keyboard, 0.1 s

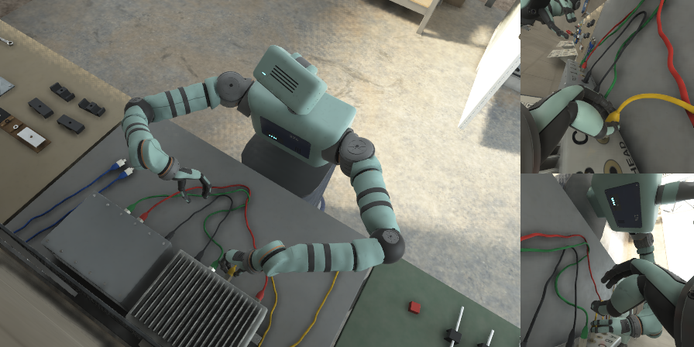R -98 986 528, 22 85 -48, 91 0 42, 34, tips 13 16 104, 20 63 105, 5 63 106. L 12 1086 345, -15 96 -24, 84 0 -54, 13, tips 13 -26 104, 21 -51 105, 5 -52 105. Base. Camera 1141, 7 85 53, 100 -9 0

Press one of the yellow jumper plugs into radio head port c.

L> a1 s3 x13
